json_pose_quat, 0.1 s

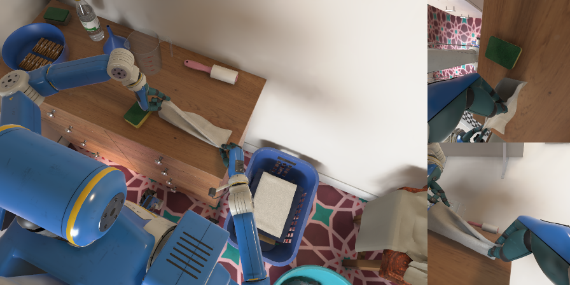R 455 -154 833, 47 60 -65, 81 1 59, 0, tips 19 36 126, 17 50 125, 6 45 63. L 507 94 899, 55 -59 -60, 71 -5 70, 0, tips 16 -40 125, 17 -52 126, 6 -45 63. Base. Camera 104 -253 1791, 34 14 -93, 41 -91 2
{"right": {"position": [0.455, -0.154, 0.833], "rotation": [0.006, -0.566, -0.710, -0.420], "gripper": 0.000, "thumb": [0.019, 0.036, 0.126], "index": [0.017, 0.050, 0.125], "middle": [0.006, 0.045, 0.063]}, "left": {"position": [0.507, 0.094, 0.899], "rotation": [0.445, 0.723, 0.526, 0.053], "gripper": 0.000, "thumb": [0.016, -0.040, 0.125], "index": [0.017, -0.052, 0.126], "middle": [0.006, -0.045, 0.063]}, "base": [0.000, 0.000, 0.000]}

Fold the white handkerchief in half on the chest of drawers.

{"right": {"position": [0.455, -0.156, 0.831], "rotation": [0.005, -0.566, -0.710, -0.418], "thumb": [0.022, 0.081, 0.100], "index": [0.026, 0.010, 0.097]}, "left": {"position": [0.516, 0.094, 0.890], "rotation": [0.444, 0.723, 0.527, 0.054], "thumb": [0.021, -0.083, 0.099], "index": [0.026, -0.010, 0.098]}}
